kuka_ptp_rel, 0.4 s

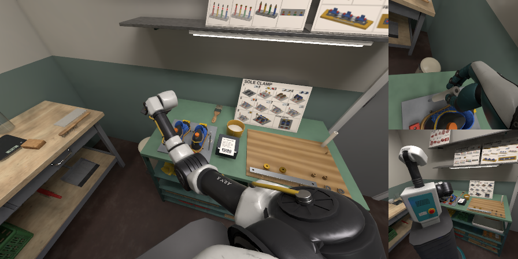R joints 45 -5 67 -2 -74 -2, 667 -180 175, 1 0 -100, 100 8 1, 10, tips 15 34 124, 23 58 125, 6 61 125, -10 43 56, -22 42 51. Torso joints 455. Base. Head -30 45. Camera 63 -43 710, 61 -35 -71, -50 -87 0

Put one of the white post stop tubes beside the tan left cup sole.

PTP_REL {A1 -1.38, A2 0.11, A3 -2.13, A4 0.07, A5 3.50, A6 -0.02}
GRIP(0.1)
SET_thumb({thumb_x -1.4, thumb_y -2.6, thumb_z 1.1})
SET_index({index_x 0.3, index_y 1.2, index_z 0.3})
SET_middle({middle_x 0.3, middle_y 0.9, middle_z 0.2})
